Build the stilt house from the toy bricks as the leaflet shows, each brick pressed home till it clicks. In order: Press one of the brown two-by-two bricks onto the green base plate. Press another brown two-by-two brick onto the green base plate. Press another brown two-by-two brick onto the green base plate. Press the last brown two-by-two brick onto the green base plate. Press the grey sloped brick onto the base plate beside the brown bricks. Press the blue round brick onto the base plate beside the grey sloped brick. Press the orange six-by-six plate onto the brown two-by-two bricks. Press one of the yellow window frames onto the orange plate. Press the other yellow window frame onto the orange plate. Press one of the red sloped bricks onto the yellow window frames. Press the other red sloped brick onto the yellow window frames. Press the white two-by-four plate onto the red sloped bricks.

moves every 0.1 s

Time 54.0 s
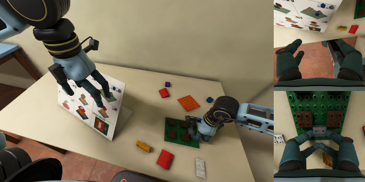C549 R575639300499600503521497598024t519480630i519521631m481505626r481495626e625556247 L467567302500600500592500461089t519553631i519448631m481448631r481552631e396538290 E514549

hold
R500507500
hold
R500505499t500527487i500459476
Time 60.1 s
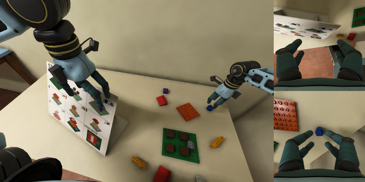C549 R609628338500600500586500550030t518477631i519523631m481523631r481477631e615556263 L467568302500600500592500461089t519553631i519448631m481448631r481552631e396538289 E514549

R500508499t500505500i500495500m500495500r500505500
R500517499
R500525499t500505500i500495500m500494500r500505500
R499527499t500505500i500495500m500494500r500505500
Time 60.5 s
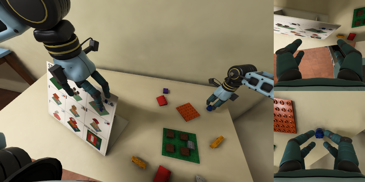C549 R609634338500600500586500550020t518482631i519519631m481518631r481482631e614557264 L467568302500600500592500461089t519553631i519448631m481448631r481552631e396538289 E514549

R499524499t500505500i500495500m500495500r500505500
R499518498t500505500i500495500m500495500r500505500
Rt500505500i500495500m500495500r500505500
Rt500505500i500495500m500495500r500505500
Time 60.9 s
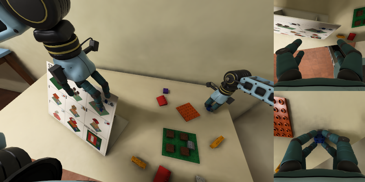C549 R609639338500600500586500550010t519487631i519514631m481513631r481487631e613560265 L467568302500600500592500461089t519553631i519448631m481448631r481552631e396538289 E514549

R500502499t500503500i500500499m500499500r500505500
R500501499t500499500r500503500
Rt500504498i500493497m500493497r500505497
Rt500507497i500488496m500488495r500509496
Ri500488496
Rt500504498i500492498m500493497r500506497
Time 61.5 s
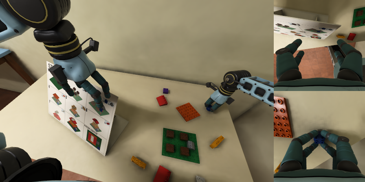C549 R609640338500600500586500550005t519490631i519511630m481511631r481489631e613561265 L467568302500600500592500461089t519553631i519448631m481448631r481552631e396538289 E514549

R500496499
R500490499
R499484496e503490498
R498479491
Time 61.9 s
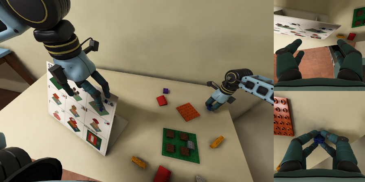C549 R609637337500600500586500550006t519489630i519511631m481511631r481489631e614559264 L467568302500600500592500461089t519553631i519448631m481448631r481552631e396538289 E514549

R497483486
R497494482
R498503484
R499504489
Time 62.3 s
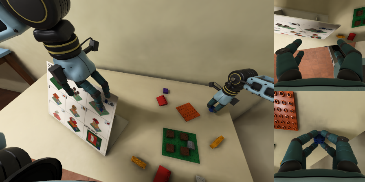C549 R608635333501600500586499550006t519489630i519511631m481511631r481489631e617557260 L467568302500600500592500461089t519553631i519448631m481448631r481552631e396538289 E514549

hold
hold
hold
R499500499
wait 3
R500500499
hold
hold
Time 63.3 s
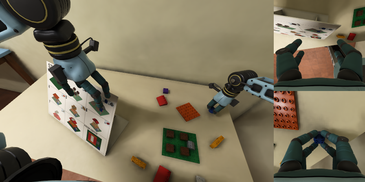C549 R608635332500600500586500550006t519489630i519511631m481511631r481489631e618557259 L467568302500600500592500461089t519553631i519448631m481448631r481552631e396538289 E514549

R500498499 L500498499
R500493499e499493501 L500494499e501494501
R500486499e499486501 L500486499e501486501
R500477499e499478501 L500478499e500478501
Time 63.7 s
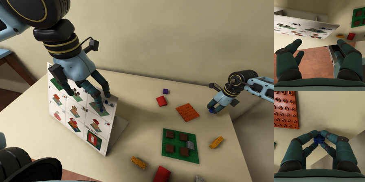C549 R608635332500600500586500550006t519489630i519511631m481511631r481489631e618557259 L467568302500600500592500461089t519553631i519448631m481448631r481552631e396539289 E514549

R499470499e499472501 L499470499e501472501
R499463499e500468500 L499464499e502468501
R499465499e500469500 L499465499e502468501
R500466499e500469501 L500466499e501469501
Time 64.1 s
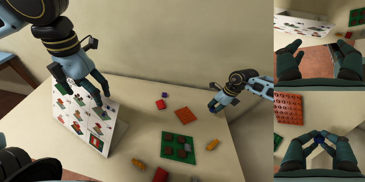C549 R608634332500600500586500550006t519489630i519511631m481511631r481489630e618557259 L467566302500600500592500461089t519553631i519448631m481448631r481552631e396539289 E514549

R500471499e499472501 L500471499e501471501
R500470499e499471501 L500471499e501471501
R499471499e499472501 L500472499e500471501
R499470499e499471501 L499470499e500470500
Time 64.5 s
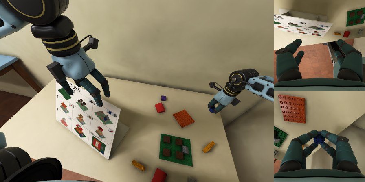C549 R608634332500600500586500550006t519489630i519511631m481511631r481489631e618557259 L467566302500600500592500461089t519553631i519448631m481448631r481552631e396539289 E514549

R499470499e499471501 L499470498e500470500
R500469499e499470501 L499469498e501470501
R500470499e499470502 L500470499e501470501
R500474499e499472502 L500474499e500472501
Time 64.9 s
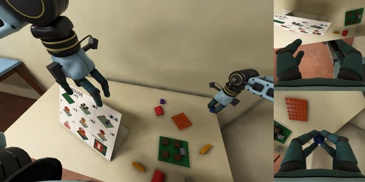C549 R608634332500600500586500550006t519489630i519511631m481511631r481489631e618557259 L467566302500600500592500461089t519553631i519448631m481448631r481552631e396539289 E514549

R500481499e498478503 L500481499e499477500
hold
hold
hold
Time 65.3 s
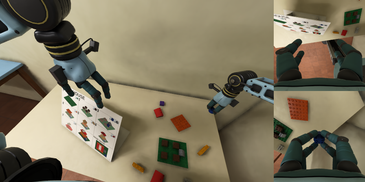C549 R608636332500600500586500550006t519489630i519511631m481511631r481489631e618557259 L467568302500600500592500461089t519553631i519448631m481448631r481552631e396538289 E514549

hold
R493502490500503500500
R485506479500507500500
R476512466500511500500
R469516456500515500500
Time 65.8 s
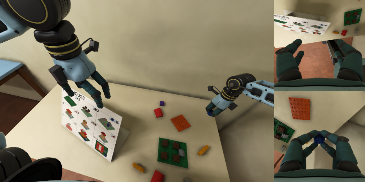C549 R605638327501600500589499545006t519489630i519511631m481511631r481489630e620557256 L467568302500600500592500461089t519553631i519448631m481448631r481552631e396538289 E514549

R464519450500517500500t499505498m500493497r500508497
R462521447500518501500i500492497m500492497r500509497
R461522445500519501500t499506498i500491496m500491496
R461522445500519501500e508505482
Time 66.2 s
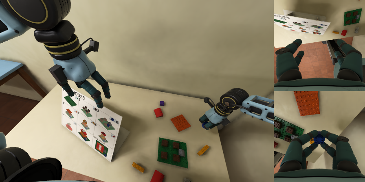C549 R593644311501600501596499527006t519489630i519511631m481510631r481489631e624558248 L467568302500600500592500461089t519553631i519448631m481448631r481552631e396538289 E514549

R461522445500519501500r500509496e506506485
R460522445500519501500e504507489
R461523445499519501500
R461524446499519501500t500504499i500494498m500494498r500506498
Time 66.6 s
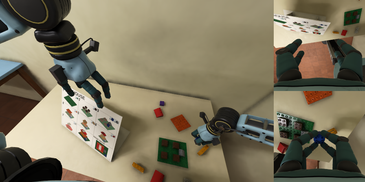C549 R581652294501600501600499507005t519489630i519511631m481510630r481489630e626560244 L467568302500600500592500461089t519553631i519448631m481448631r481552631e396538289 E514549

R463527447499519501500m500493498r500507498
R464529451500518501500t500505498i500492497m500492497r500508497
R471530459500516501500t499506498m500491497
R478527470500513501500t499505498m500492497
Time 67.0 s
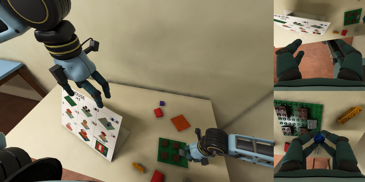C549 R570661278500600500599500487005t519490631i519511631m481510631r481489631e625566244 L467568302500600500592500461089t519553631i519448631m481448631r481552631e396538290 E514549

R487519482500509500500t499504499i500494498m500494498r500507498
R493510490
R498504496500502500500
Ri500493497m500493497r500507497
